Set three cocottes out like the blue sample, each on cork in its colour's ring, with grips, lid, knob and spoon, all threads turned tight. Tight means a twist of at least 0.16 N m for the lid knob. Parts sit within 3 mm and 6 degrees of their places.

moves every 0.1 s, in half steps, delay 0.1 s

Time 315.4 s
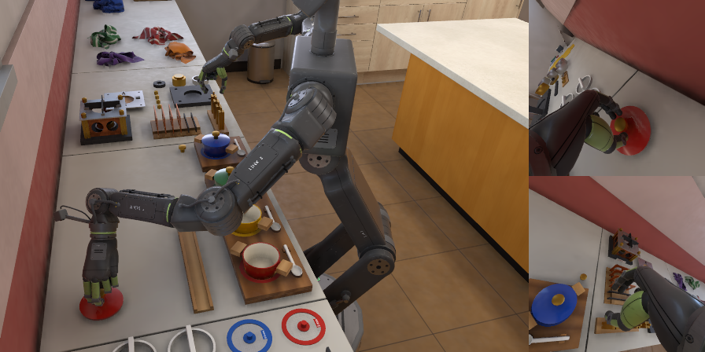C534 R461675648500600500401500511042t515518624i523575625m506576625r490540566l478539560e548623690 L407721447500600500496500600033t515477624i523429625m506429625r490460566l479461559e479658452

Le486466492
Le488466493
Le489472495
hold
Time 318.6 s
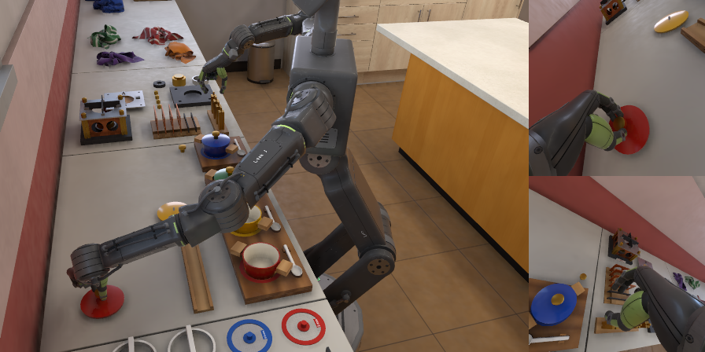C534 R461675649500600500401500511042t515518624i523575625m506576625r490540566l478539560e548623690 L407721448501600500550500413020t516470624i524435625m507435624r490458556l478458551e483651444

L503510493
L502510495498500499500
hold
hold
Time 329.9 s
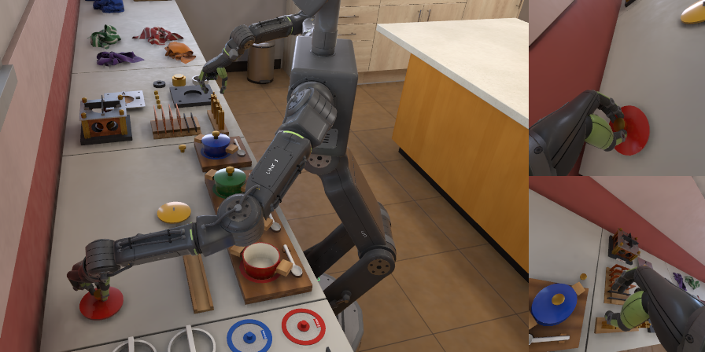C534 R461675649500600500401500511042t515518624i523575625m506576625r490540566l478539560e548623690 L407721448501600499565499424019t516472624i524438625m505437625r490458556l478458551e492656440

L504506500500524500500
hold
L505506498501502498500
hold
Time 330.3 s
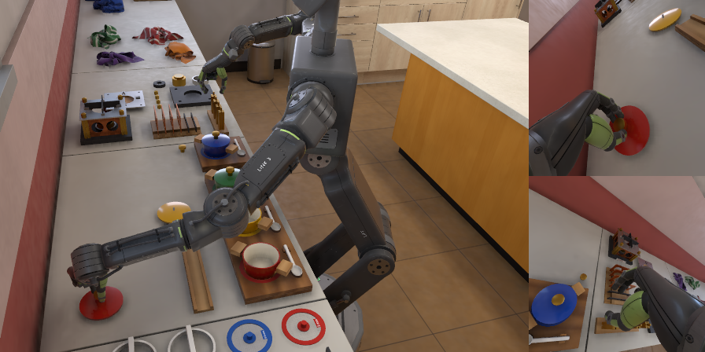C534 R461675648500600500401500511042t515518624i523575625m506576625r490540566l478539560e548623690 L407721448500600500549500413019t515472624i524438625m505437625r490458556l478459551e484656446

L503506499
hold
hold
L503500499500500500500t500484495i498508498m500507497
Lt500494499i499503499m500503499
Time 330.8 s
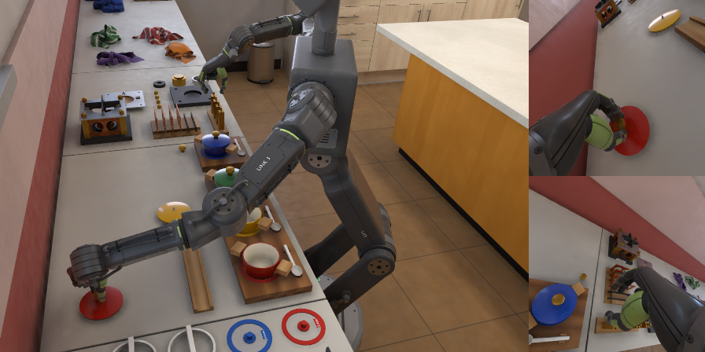C534 R461675649500600500401500511042t515518624i523575625m506576625r490540566l478539560e548623690 L407721448500600500549500413019t515472624i524438625m505437625r490458556l478458551e484656446

Lt500501500i500499500m500499500
L503502497500494500500t500503500i500497500m500497500
L503502497498466499500t500504500i500495500m500495500
L503500497498434499500t500506500i500492500m500492500r500502503l500501501
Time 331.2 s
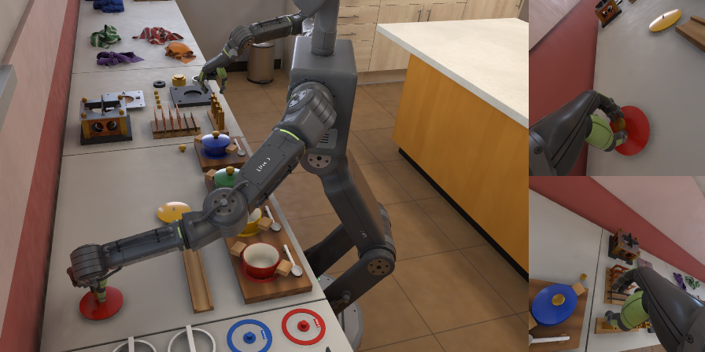C534 R460675648500600500401500511042t515518624i523575625m506576625r490540566l478539560e548623690 L406722447500600500553500416024t515474624i524435625m505435625r490458556l478459551e488657444

L504496500499424502500t500503500m501494500r500502506l501502505
L504494502501428503500i500497500m501497500r500500505l501501504
L503496503502432501500r500500503l501501503
L500498504500434500500r500500502l500500502
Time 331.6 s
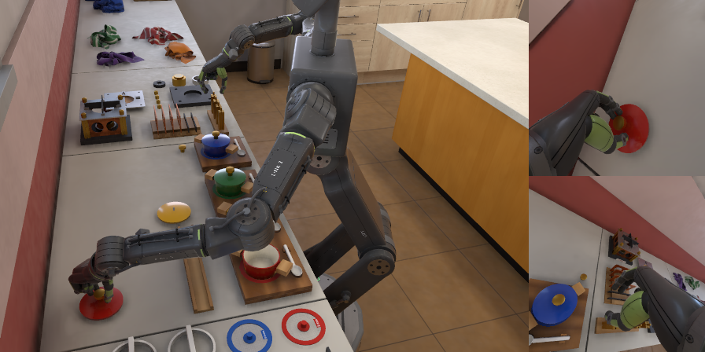C534 R461675648500600500401500511042t515518624i523575625m506576625r490540566l478539560e548623690 L407721447501600499589499455035t515478624i524428625m506428625r490459561l478460555e501654435

L500498504500436500500r500500502e517496490
L501496503501436503500r500500502l500500502e519522502
L499498502499428502500r500500502e516552518
L501498498500416500500r500500502l500500502e505566533
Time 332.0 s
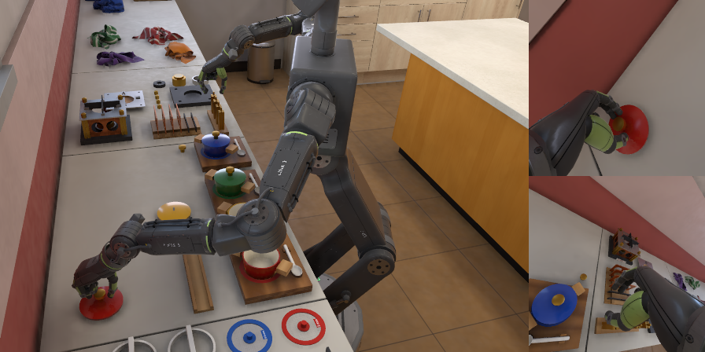C534 R460675648500600500401500511042t515518624i523575625m506576625r490540566l478539560e548623690 L407722448501600500600499501035t515478624i524428625m506428625r490459564l478461557e504658435

L502496496500406500500
L502496496497402501500r500501501
L498496499497400501500l501500501
L500496500498400499500
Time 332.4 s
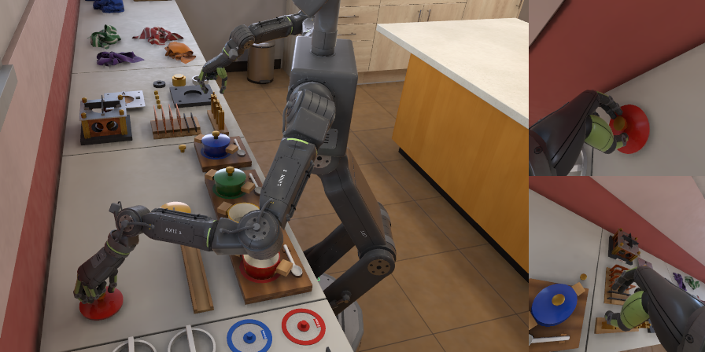C534 R461675648500600500401500511042t515518624i523575625m506576625r490540566l478539560e548623690 L407721447500600501581499558035t515478624i524428625m506428625r490459566l478460559e502668442

L502496501498400499500
L502498501500400500500
L502498501500418500500
L504498502499448497500
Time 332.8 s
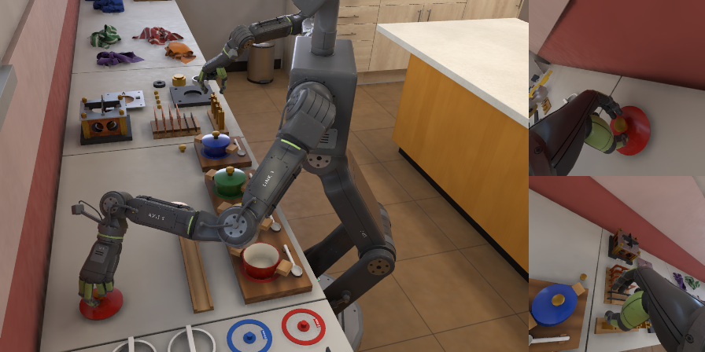C534 R461675648500600500401500511042t515518624i523575625m506576625r490540566l478539560e548623690 L407721447499600501512499599035t515478624i524428625m506428625r490460566l479461559e486675461

L504498502499474497500
hold
hold
hold
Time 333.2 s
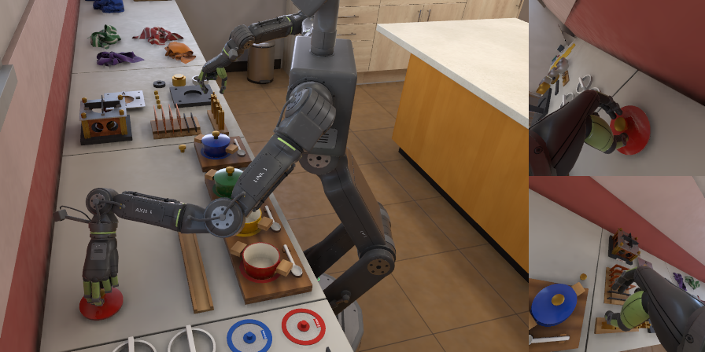C534 R461675648500600500401500511042t515518624i523575625m506576625r490540566l478539560e548623690 L407721447500600500495500600035t515478624i524428625m506428625r490460566l479461559e483674464

hold
Le496488489
Le495476476
Le493468471
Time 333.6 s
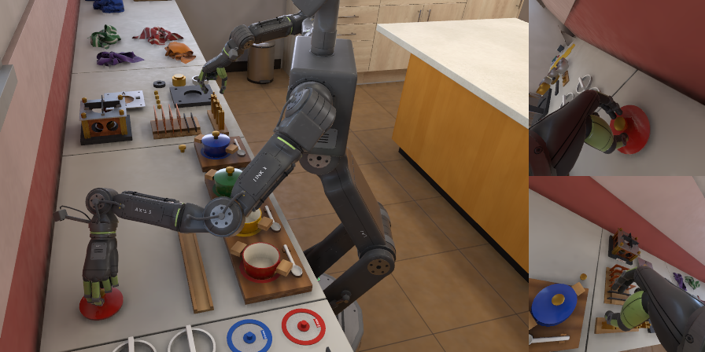C534 R461675649500600500401500511042t515518624i523575625m506576625r490540566l478539560e548623690 L407721448500600500495500600035t515478624i524428625m506428625r490460566l479461559e482672461

Le492468473
Le491466476
Le490466478
Le491466481
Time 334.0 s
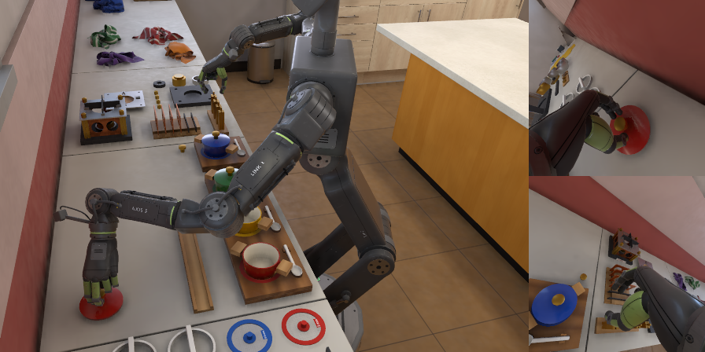C534 R461675648500600500401500511042t515518624i523575625m506576625r490540566l478539560e548623690 L407721448500600500495500600035t515478624i524428625m506428625r490460566l479461559e481667457

Le490466483
Le487464485
Le488466488
Le489466491
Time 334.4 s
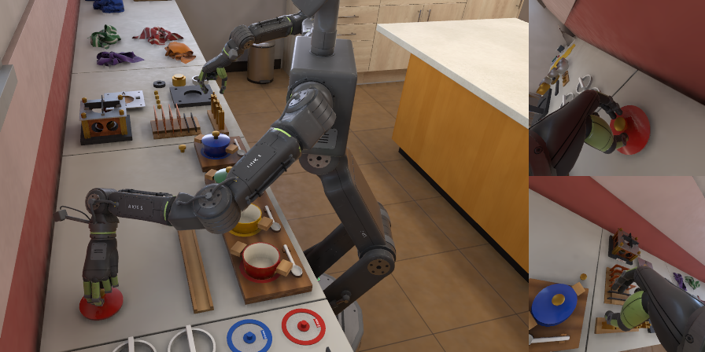C534 R461675648500600500401500511042t515518624i523575625m506576625r490540566l478539560e548623690 L407721448500600500495500600035t515478624i524428625m506428625r490460566l479461559e478657452

L501498498e490470493
Le493482497
hold
hold
